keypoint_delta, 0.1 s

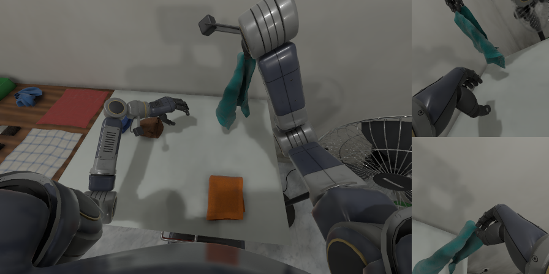R 123 245 445, 10 92 39, 23 -40 89, 0, tips 16 44 122, 20 60 126, 4 56 125, -13 52 121, -28 53 110. L -111 499 419, 42 88 21, -79 47 -40, 60, tips 14 -10 125, 21 -84 126, 4 -84 125, -13 -85 122, -28 -86 109. Base. Head 5 57. Camera 1432, 0 84 54, 100 0 0

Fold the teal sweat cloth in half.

R500500498497499503496499503t502516493i499484494m501493497r500500500l500500500 L499499499497502499504497502t500500500i500500500m500500500r500500500l500500500 B500500500
